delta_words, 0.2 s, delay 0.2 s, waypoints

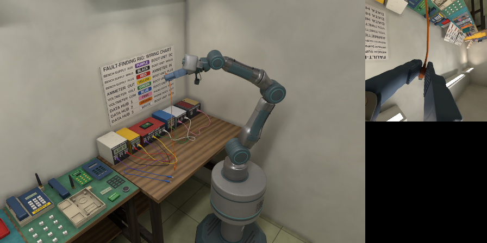R -82 451 1184, -94 33 -7, -5 -33 -94, 11. Base. Camera 1087, -1 51 86, 100 1 0

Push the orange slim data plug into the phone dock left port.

R right 61 up 11 away 64 tipnear 14 cw 15 tipleft 1 close 5 B500499500
